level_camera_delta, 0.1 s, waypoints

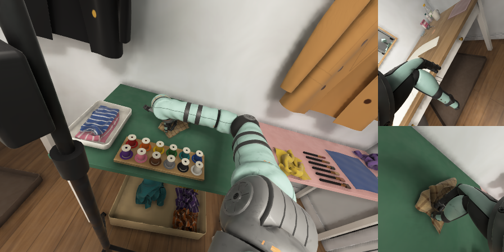R 32 483 528, -1 100 -1, 57 1 82, 8, tips 13 22 105, 18 43 106, 4 43 106. L -540 329 32, 0 100 0, 89 0 -45, 81, tips 13 10 103, 18 -89 104, 3 -89 105. Base. Head -55 30. Camera 497, 17 63 76, 97 -26 0

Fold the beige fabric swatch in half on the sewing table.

R500502500500500500492t502526490i498484492m500492495 L500500501500499500500 B500500500 E502500
